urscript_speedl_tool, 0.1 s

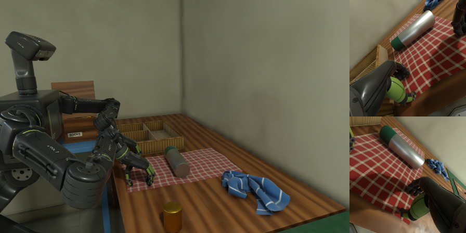R -149 471 854, 0 100 0, 95 0 30, 50, tips 15 14 124, 21 79 125, 4 79 125, -13 80 121, -27 82 109. L -225 469 1054, 1 100 -1, -96 0 -30, 50, tips 15 -14 124, 21 -79 125, 4 -79 125, -12 -80 122, -27 -82 109. Base. Camera 488, 0 24 97, 100 2 0

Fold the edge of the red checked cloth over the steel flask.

speedl(in_tool([-0.003, -0.001, 0.007, 0.00, 0.00, 0.00]), a=5) # right
rq_move(122) # right
set_thumb([0.000, 0.000, 0.000]) # right
set_index([0.000, 0.000, 0.000]) # right
set_middle([0.000, 0.000, 0.000]) # right
set_ring([0.000, 0.000, 0.000]) # right
set_little([0.000, 0.000, 0.000]) # right
speedl(in_tool([-0.002, 0.003, 0.006, 0.00, 0.00, 0.00]), a=5) # left
rq_move(122) # left
set_thumb([0.000, 0.000, 0.000]) # left
set_index([0.000, 0.000, 0.000]) # left
set_middle([0.000, 0.000, 0.000]) # left
set_ring([0.000, 0.000, 0.000]) # left
set_little([0.000, 0.000, 0.000]) # left
set_base([0.000, 0.000, 0.00])
